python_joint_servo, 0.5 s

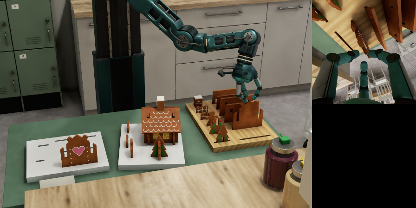R joints -51 44 60 -27 -110 -72, 436 406 178, -3 26 -97, -44 86 24, 26, tips 0 -21 152, 18 11 152, -19 11 153. Torso joints 811. Base. Camera 1893 -441 1030, -84 26 -47, 30 95 -1
arm.servo_j([-0.886, 0.774, 1.055, -0.471, -1.917, -1.260])
arm.gripper.move(0.026)
arm.move_thumb(0.000, -0.021, 0.152)
arm.move_index(0.018, 0.011, 0.152)
arm.move_middle(-0.019, 0.011, 0.153)
torso.move(0.811)
base.move(0.000, 0.000, 0.000)

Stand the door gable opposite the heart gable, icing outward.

arm.servo_j([-0.889, 0.779, 0.983, -0.460, -1.858, -1.227])
arm.move_thumb(0.000, -0.022, 0.152)
arm.move_index(0.018, 0.011, 0.153)
